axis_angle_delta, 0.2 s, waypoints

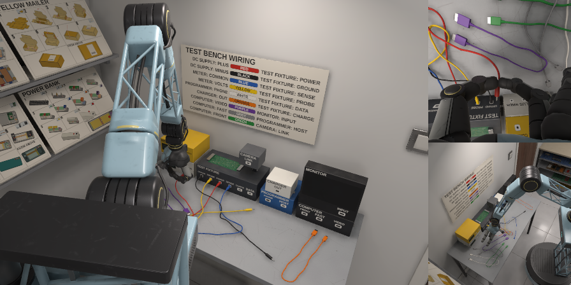R 712 77 92, 9 1 -100, 46 89 5, 0, tips 0 -14 158, 30 125 157, 0 6 160, -30 125 157. Base. Camera -403 -237 975, 85 12 -52, 15 -99 2

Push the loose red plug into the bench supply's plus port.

position: 4.7 4.1 -0.7; rotation: 0.03 -0.14 0.99 7.0; thumb: 0.0 0.6 -0.3; index: 0.0 0.0 0.0; middle: 0.0 -1.0 -0.5; ring: 0.0 0.1 -0.1
base: 0.0 0.0 0.0
